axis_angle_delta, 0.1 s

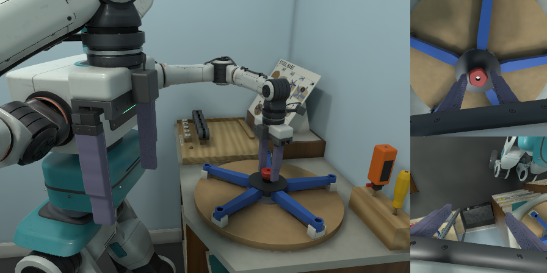R 300 -330 1122, 0 0 -100, 0 100 0, 128. L 493 184 882, 0 0 -100, 58 -81 0, 56. Base. Camera 481 -667 1350, -20 90 -39, 98 22 0

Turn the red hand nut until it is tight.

right position: 0.0 0.0 0.0
left rotation: 0.00 0.00 1.00 28.5
base: 0.0 0.0 0.0
